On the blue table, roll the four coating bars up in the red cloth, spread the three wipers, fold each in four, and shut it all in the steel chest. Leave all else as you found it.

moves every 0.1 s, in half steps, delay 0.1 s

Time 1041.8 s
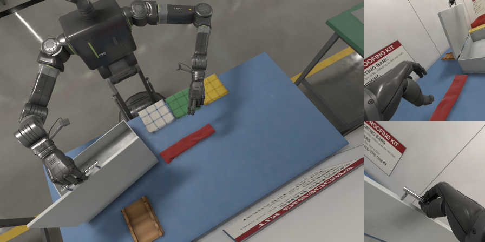C567 R406685272531589466559454433000t516547621i523552625m505543620r490543556l478542551e329700345 L501732364487588454504547588060t515491624i524416625m506416625r490460566l478461559e518702485

Ri495479489
hold
hold
R509490492t504526485i494478488m500494497
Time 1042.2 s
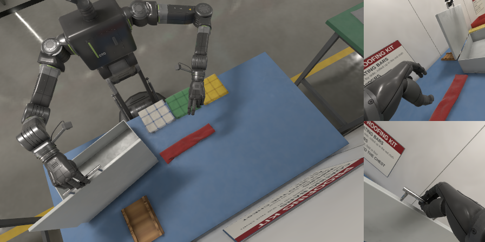C567 R407685272531588465558453434000t516547621i524551625m505543620r490543556l478542551e329700345 L501732364487588454504547588060t515491624i524416625m506416625r490460566l478461559e518702486

R521492479496500499500
R528492474
R525494477497500497500t505526485m500495497
R524494478t504526485
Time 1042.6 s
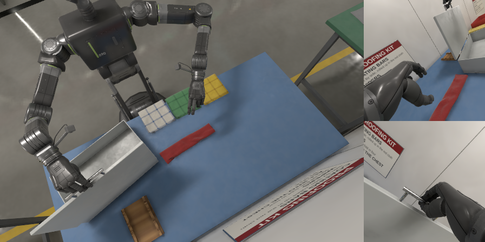C567 R411685267532588464558452434000t516547621i524551625m505543621r490543556l478542551e335698344 L501732364487588454504547588060t515491624i524416625m506416625r490460566l478461559e518702485

R520494480497500497500
R511494491m500494496
R503492500
hold
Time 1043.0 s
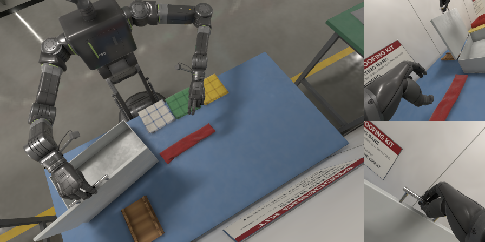C567 R415685263533587462557450435000t516547621i524551625m505542620r490543556l478542551e338697344 L501732364487588454504547588060t515491624i524416625m506416625r490460566l478461559e518702485

Rm500496498
hold
Rm500495497
Rm500492495
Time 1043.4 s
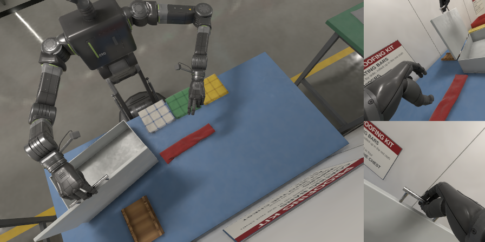C567 R415685263533587462557450435000t516547621i524551625m504542620r490543556l478542551e339697344 L501732364487588454504547588060t515491624i524416625m506416625r490460566l478461559e518702486

R496490507m500493495
R498490509m500495497
Rm500497498
hold
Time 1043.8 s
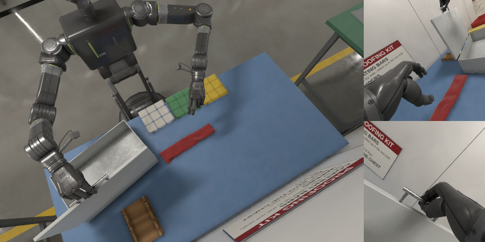C567 R414685263533587462557450435000t516547621i524551625m505542620r490543556l478542551e338697344 L501732364487588454504547588060t515491624i524416625m506416625r490460566l478461559e518702486

Rm500495497
Rm500493495
R502490501m500493496
R510492495m500496498
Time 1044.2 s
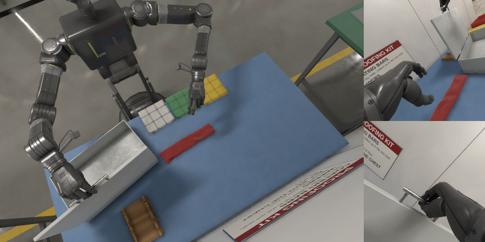C567 R414685263533587462557450435000t516547621i524551625m505542620r490543556l478542551e338697344 L501732364487588454504547588060t515491624i524416625m506416625r490460566l478461559e518702486

R516494487498500499500m500498499
R519494484m500497499
R519494484
R516494487498500499500m500499499
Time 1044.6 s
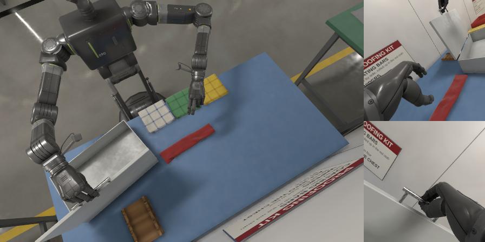C567 R417686259533586462557450435000t516547621i524551625m505542620r490543556l478542551e343695344 L501732364487588454504547588060t515491624i524416625m506416625r490460566l478461559e518702485

R511494494m500498499
R506492500
Rm500499500
Ri494477488m499501501
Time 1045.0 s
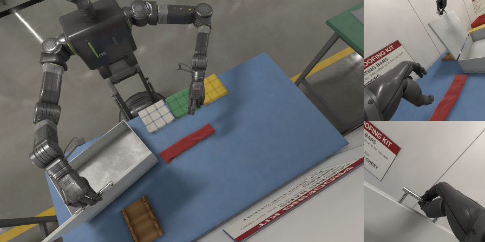C567 R419686257534586462556449435000t517547621i524551625m506542621r490543556l478542551e345694344 L501732364487588454504547588060t515491624i524416625m506416625r490460566l478461559e518702486

hold
Rm500499500
R506492500497500500500t504526485m500496498
R511494494i495478488m500497498
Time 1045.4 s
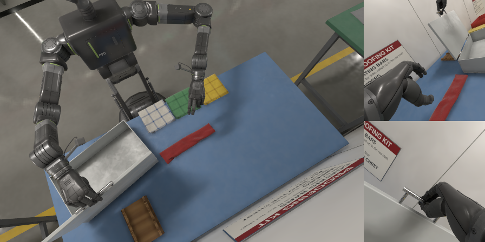C567 R419686257534586462556449435000t516547621i523551625m505542620r490543556l478542551e346694344 L501732364487588454504547588060t515491624i524416625m506416625r490460566l478461559e518702485

R515496489498500499500t505527485m500498499
R516498485m500495497
R517500483498500499500t506528484
R517502486i495479489m500499500
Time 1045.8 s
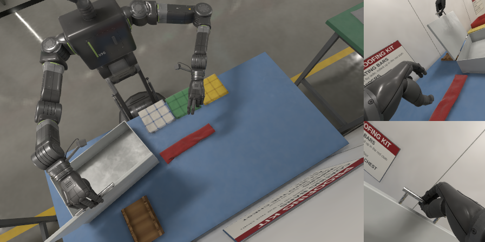C567 R421686255535585460556447436000t516547621i523550625m505540620r490543556l478542551e350693344 L501732364487588454504547588060t515491624i524416625m506416625r490460566l478461559e518703485

R513502491t506528484
hold
Rt507528484m500501501
hold
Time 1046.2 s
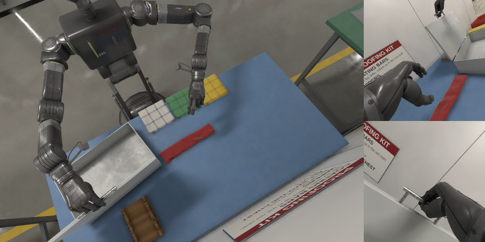C567 R423687253535584460556446436000t516547621i523551625m505540620r490543556l478542551e352691345 L501732364487588454504547588060t515491624i524416625m506416625r490460566l478461559e518703485

Ri495478488
Rm500500501
R503500503m500499500
R502506501t505516492i497487494m501500500
Rt500502500i500499500m500501500
Rt499499500i500500499
Rt499498500i500500499m500502500
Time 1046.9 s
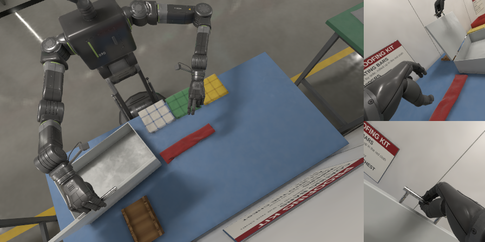C567 R424687253535584459556446437000t517547622i523553626m505540620r490543556l478542551e352692344 L501732364487588454504547588060t515491624i524416625m506416625r490460566l478461559e518702485

Rt499498500i499500499m500503501
Rt499497500i499501500m500504501
Rt499488502i500508500m501513503r500498502l500499501
Rt498476503i500510499m501524505r500499504l501498505
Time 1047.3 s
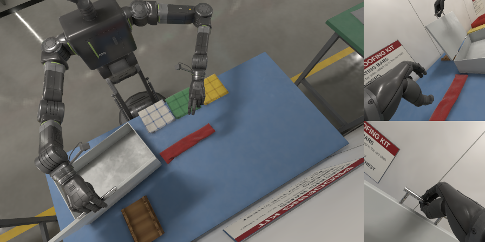C567 R424687253535584460556446437000t517545621i523556626m505541619r490543556l478542551e352692345 L501732364487588454504547588060t515491624i524416625m506416625r490460566l478461559e518702485

R497502503t498475503i501513500r500497505l500499504
Rt499487501m500517503r500499506l501498504
Rl501498503
Rt500493502i500502500m500505501r500501503l501499503
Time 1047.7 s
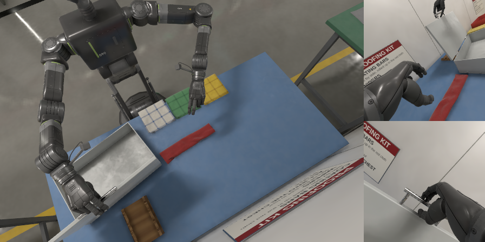C567 R424686253535584460556447437025t515528623i524569626m506567624r490540563l479539556e352691345 L501732364487588454504547588060t515491624i524416625m506416625r490460566l478461559e518702485

Rt500492502r500500502
Rt499491502r500500502
Rt499490502l500500501
Rt499489502l500500501
hold
Rt500488501
Rt500488501
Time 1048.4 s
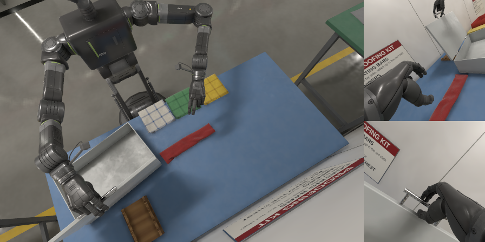C567 R424686253535584460556446437029t515526624i524570626m506570625r490540566l479539559e352691345 L501732364487588454504547588060t515491624i524416625m506416625r490460566l478461559e518702485

Rt500487501
Rt500487501
R494510500t500486501
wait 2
R493506502t500481501i500504500m500504500
R489498506t500480501
R485490511t500480501
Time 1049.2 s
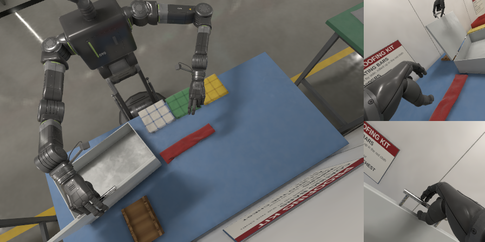C567 R424685253535584460556446437037t515521624i524573626m506573625r490540566l479539559e352691345 L501732364487588454504547588060t515491624i524416625m506416625r490460566l478461559e518702485

R484488513
R484486513
R484482513t500492500
R484478513t500501500
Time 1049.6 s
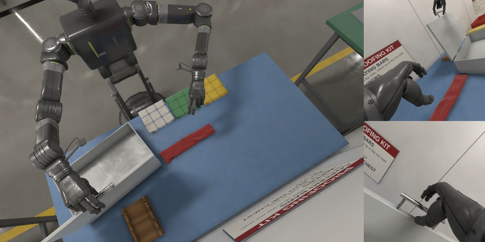C567 R422682256535585460556447436053t515506625i524574626m506574625r490540566l479539559e349691344 L501732364487588454504547588060t515491624i524416625m506416625r490460566l478461559e518702485

R487474512t500511500
R487480521t500502500i500504500m500505500e483494496
R489488538503502503500t500503499i500506500m500506500
R487500552505502504500m500505500
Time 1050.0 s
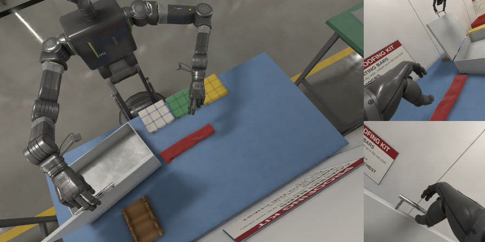C567 R419678260534585460556448436052t515511625i524578626m506578625r490540566l479539559e345691344 L501733364487588454504547588060t515491624i524416625m506416625r490460566l478461559e518703485

R489502556505502504500
R489504556505502504500t500501500
R489502556506502502500
R489502556505502504500
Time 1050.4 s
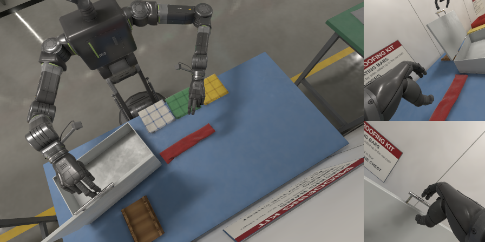C567 R417679271531587462556451433052t515513624i524580626m506580625r490540566l479539559e338695344 L501732364487588454504547588060t515491624i524416625m506416625r490460566l478461559e518703485

R489502556505502504500
R491500547503502503500
R493500526
hold
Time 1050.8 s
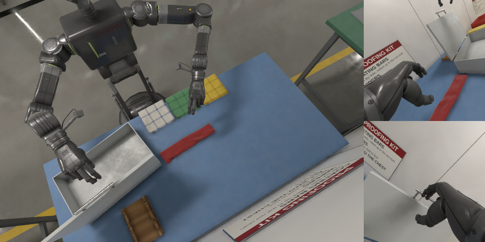C567 R416680280529588463556453432052t515513624i524580626m506580625r490540566l479539559e334697344 L501732364487588454504547588060t515491624i524416625m506416625r490460566l478461559e518703485

hold
hold
hold
hold
hold
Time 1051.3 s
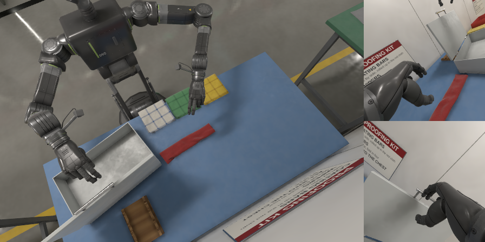C567 R416680280529589464556454431052t515513624i524580626m506580625r490540566l479539559e334697344 L501732364487588454504547588060t515491624i524416625m506416625r490460566l478461559e518703485

hold
R497498500
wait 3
R510518525504500501500t500495500i500505500m500505500 L501506498503496500500t500505500i500496500m500495500
R525540548509502502500t500494500i500506500m500506500 L505514494508490499500t500506500i500494500m500494500
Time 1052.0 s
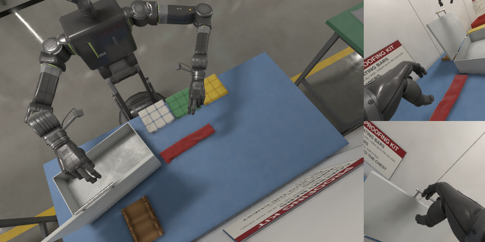C567 R416681281529589465556454431054t515512624i524581626m506581625r490540566l479539559e334698344 L501733364487588454503546588062t515492624i524415626m506415625r490460566l478461559e518703485

R533554560510502504500 L507520492510488501500
R533554560510502504500 L509518492510488501500
R531552562510500504500 L508520494510488501500
R531552562510500504500 L507518492510488498500
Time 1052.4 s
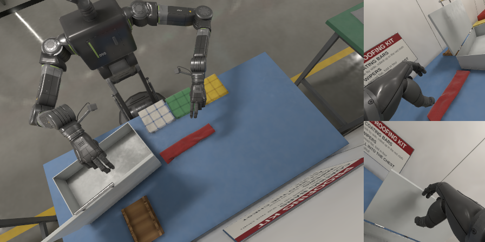C567 R423692294526592471556461427063t515507624i524586626m506586625r490540566l479539559e336704345 L504737362490591460495540592071t515496624i524410626m506410625r490460566l478461559e518704482

R534554558510500504500e515520505 L507518492510488498500
R534552553510500504500t500498500i500502500m500502500 L507518492508488499500t500503500i500498500m500497500
R539554547510500504500t500492500i500508500m500508500 L507520492509490502500t500507500i500494500m500494500
R541558541510502504500i500508500m500508500 L505520491509490502500t500506500
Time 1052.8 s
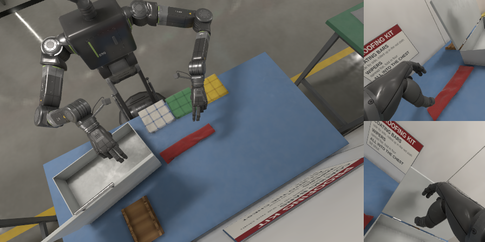C567 R431704305524594477557467425069t515505624i524589626m506589625r490540566l479539559e339709346 L506742361493594466488534593077t515500624i524407626m506407625r490460566l478461559e518706478

R545558536510502504500 L506518490509490502500
R545558534509500505500 L508518491507490501500
R545558531509500505500 L505520491507490501500m500499500
R545556531509500502500 L507520492507490501500
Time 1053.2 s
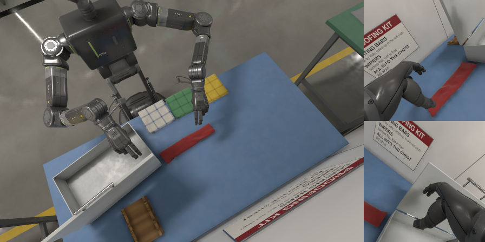C567 R441716312521596483557474422080t515500624i524594626m506594625r490540566l479539559e347714348 L507747359494595471481528594084t515503624i524404626m506404625r490460566l478461559e517708474

R545558531509502502500 L505518491507490504500
R543556529509502502500 L505518491507492504500
R545558531509502505500 L505518491509492502500
R546558529509500505500 L505520491507490501500
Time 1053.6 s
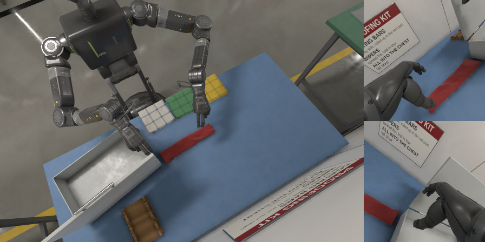C567 R450729318518598490557481420080t515499624i524594626m506594625r490540566l479539559e355719351 L509751357494597476474522594084t515503624i524404626m506404625r490460566l478461559e516709470

R545558528510500504500e539514516 L506520490507490501500
R543562527509500502500t500497500i500503500m500503500e537516516 L505522488509490502500t500503500i500497500m500497500
R541564520509502502500t500494500i500506500m500506500 L505522488510490504500t500504500i500496500m500496500
R538566514509502502500 L505526488509488505500
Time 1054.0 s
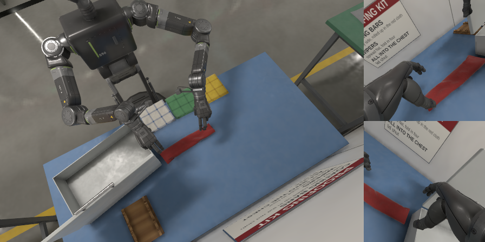C567 R460742323515599496557488419086t515496624i524598626m506597625r490540566l479539559e363722354 L511756355493598481467515593090t515506624i524401626m506401625r490460566l478461559e515711465

R537566509509502502500 L505528488509488505500
R536570507509500502500 L503530487510488506500
R537570506509500502500 L505530485512488505500e489504467
R537568506509502502500 L505530485512488505500e489502467
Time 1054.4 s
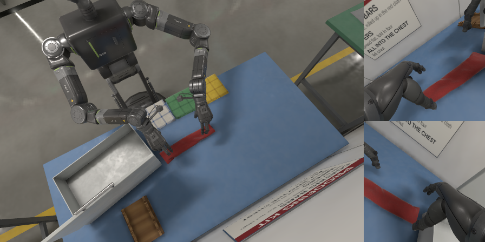C567 R468757325513599503557495418092t515493624i524600626m506600625r490540566l479539559e371726359 L512763352490599488459507591092t515507624i524400626m506400625r490460566l478461559e513713459

R536570507509502502500 L505530485509488505500
R533566507507500504500 L504530490509488505500
R520540504504500501500 L502516494
L498504499
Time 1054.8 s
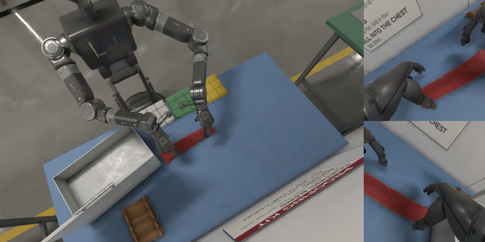C567 R475770326511599508556501417092t515493624i524600626m506600625r490540566l479539559e379727364 L513769350487599493452500588092t515507624i524400626m506400625r490460566l478461559e511714454

hold
R496494502500500500500 L496496502500500500500
hold
hold
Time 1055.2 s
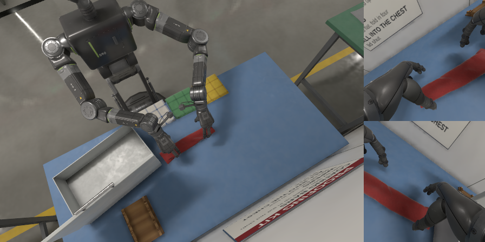C567 R475770326511599509556501417092t515493624i524600626m506600625r490540566l479539559e379727364 L513769350487599493452500588092t515507624i524400626m506400625r490460566l478461559e511714454

R498528499 L497528497
R497556497498500499500 L495558496
R495574496e505516512 L494578498501500498500
R495568496e506504505 L497570497
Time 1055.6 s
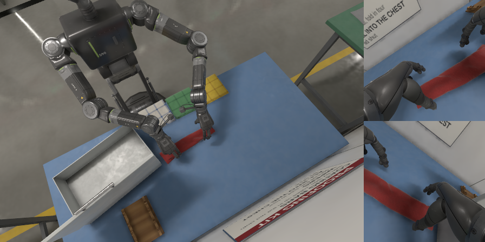C567 R475779326511599508556501417092t515493624i524600626m506600625r490540566l479539559e380729366 L513779349488599493452500588092t515507624i524400626m506400625r490460566l478461559e509719452

R497552497498502499500e507498504 L497554500
R497534500e507496504 L497536500
R497526503e507496504 L496526502
R496522502e509498505 L496522502
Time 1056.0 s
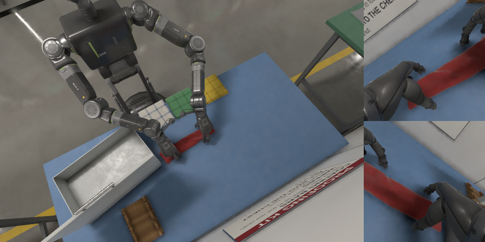C567 R475788325512599507556500417092t515493624i524600626m506600625r490540566l479539559e381729367 L513788349488599494452500588092t515507624i524400626m506400625r490460566l478461559e507722451

R496514502e507500504 L497514500
hold
hold
hold
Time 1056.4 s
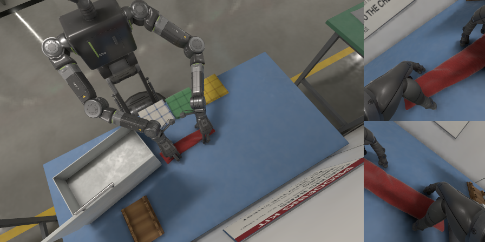C567 R475790326512599507556499417092t515493624i524600626m506600625r490540566l479539559e381729367 L513790349488599493452500588092t515507624i524400626m506400625r490460566l478461559e506723451

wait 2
Rt500506500i500496500m500494500 Lt500495500i500505500m500505500
hold
Rt500505500i500496500 Lt500496500i500504500m500505500
Rt500505500i500496500m500494501 Lt500496500i500504500m500506501
Rt500505500i500496500m500494501 Lt500496500i500504500
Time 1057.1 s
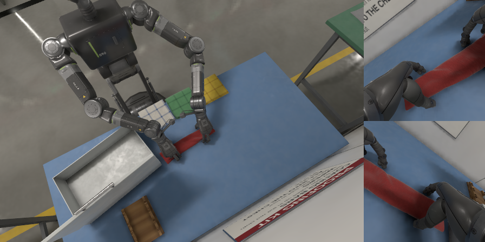C567 R475790325512599507556499417080t515500624i524594626m506596625r490540566l479539559e381729367 L513790349488599493452501588081t515501625i524406626m507404625r490460566l478461559e506723451

Rt500505500i500496500 Lt500496500i500504500m500505501
Rt500505500i500496500m500495500 Lt500496500i500504500m500505500
Rt500505500i500496500m500495500 Lt500496500i500504500
Rt500505500i500496500m500495500 Lt500496500i500504500m499505500
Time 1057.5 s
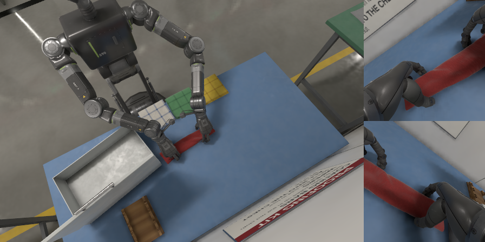C567 R475790325512599507556499417069t515506624i524589626m507591625r490540566l479539559e381729367 L513790349488599493452501588071t515496625i524412626m507407625r490460566l478461559e506723451

Rt500504500i500496500m500495500 Lt500496500i500504500m499505500
Rt500504500i500496500m500495500 Lt500496500i500504500m499505500
Rt500504500i500496500m500495500 Lt500496500i500504500m500505500
Rt500504500i500496500m500495500 Lt500496500i500505500m500505500
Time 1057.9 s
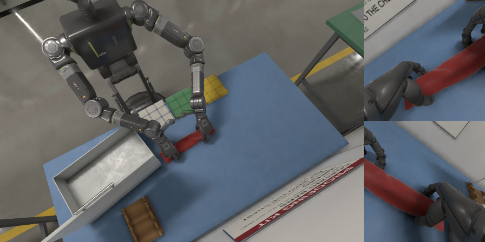C567 R475790325512599507556499417060t515511624i524585626m507587625r490540566l479539559e381729367 L513790349488599493452501588062t515491625i524417626m506411625r490460566l478461559e506723451

Rt500504500i500496500m500495500 Lt500496500i500505500m500505500
Rt500504500i500496500m500495500 Lt500496500i500505500m500505501
Rt500504500i500495500m499495501 Lt500496500i500505500m500505501
Rm499495501 Li500505500m500505500
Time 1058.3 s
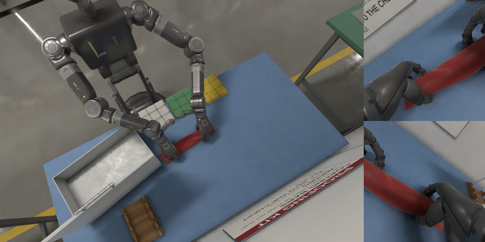C567 R475790325512599507556499417055t515512624i524583626m507582625r490540566l479539559e381729367 L513790349488599493452501588053t515487625i524422626m506416625r490460566l478461559e506723451

Rm500495500 Lt500496500i500506500m500505500
Rt501500500i499500500m500495500 Lt500496500i500506500m500505500
Rm500494500 Lt500496500i500507500m500505500
Lt500495500i499507500m500505500
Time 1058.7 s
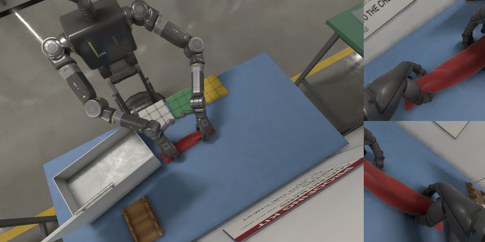C567 R475790325512599507556499417056t515510625i523583626m506580626r490540566l479539559e381729367 L513790349488599493452500588046t515485625i524427626m507421625r490460566l478461559e506723451

Rt500501500 Li499508499m500505500
Rt500501500m500494500 Li499504499m500505500
Lt500499500m500505500
Rt500501500m500494499 Lm500505500
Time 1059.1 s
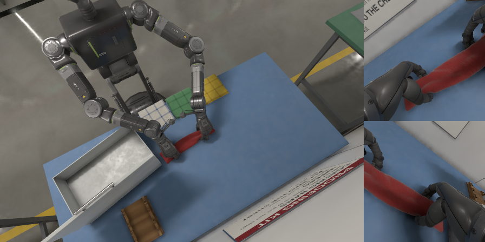C567 R475790325512599507556499417056t515509624i523583626m506578626r490540566l479539559e381729367 L513790349488599493452500588043t515486625i524428626m507427625r490460566l478461559e506723451

Rm500493499 Li500503499m500505500
Lm500505500
Rt499501500 Li500502500m500505500
Rm500494500 Li500501500m500505500
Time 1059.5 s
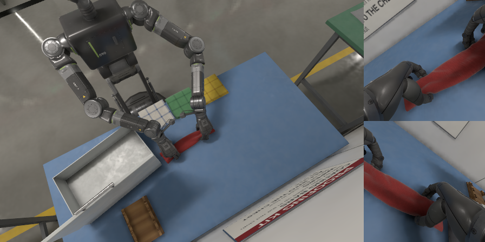C567 R475790325512599507555499417055t515509624i523583626m506575626r490540566l479539559e381729367 L513790349488599493452500588042t515487625i524429626m507431625r490460566l478461559e506723450

Lm500506500
Rt500501500m500494500
Rm500494500 Lm499507499
Rm500494500 Lt500495500i500502500m499503499
